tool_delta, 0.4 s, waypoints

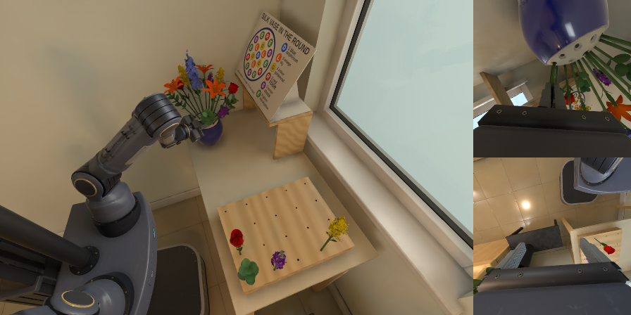R -156 398 -112, 0 100 0, -20 0 98, 110. L -168 683 771, 66 30 69, -48 -54 69, 5. Base. Camera 806, -4 77 63, 100 6 0

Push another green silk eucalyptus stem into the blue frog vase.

R500500500 L515500508500500500495 B500500500
